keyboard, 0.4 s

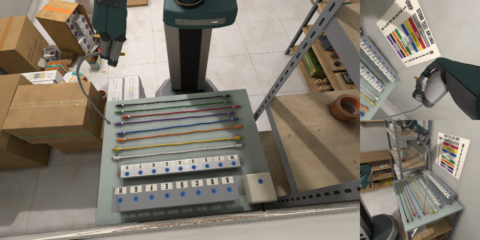R -145 300 288, -33 94 -8, 10 -5 -99, 1, tips 17 35 106, 19 57 108, 7 45 63. Base. Camera 827, -3 90 44, 100 3 0

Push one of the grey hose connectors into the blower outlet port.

> r1 x1
